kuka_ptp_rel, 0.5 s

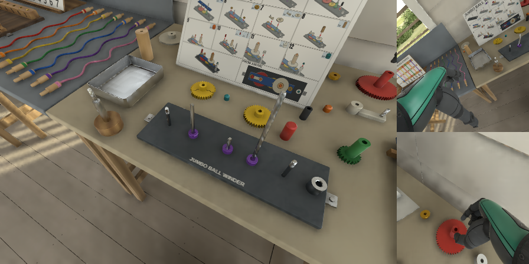R joints 83 66 -45 59 87 -65 5, 658 -528 81, 8 33 -94, 97 -23 0, 20, tips 15 22 124, 15 71 125, 7 44 74, -10 40 66, -21 39 60. L joints 120 90 -56 93 111 -102 -10, 422 448 305, -4 -9 -100, -90 44 -1, 96, tips 15 12 123, 21 -106 124, 4 -106 125, -13 -107 122, -28 -104 102. Torso joints 116. Base. Head 0 34. Camera 218 0 356, 61 0 -79, 0 -100 0

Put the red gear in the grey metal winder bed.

R: PTP_REL {A1 -3.67, A2 1.27, A3 0.05, A4 3.07, A5 0.90, A6 2.89, A7 1.43}
R: GRIP(20.0)
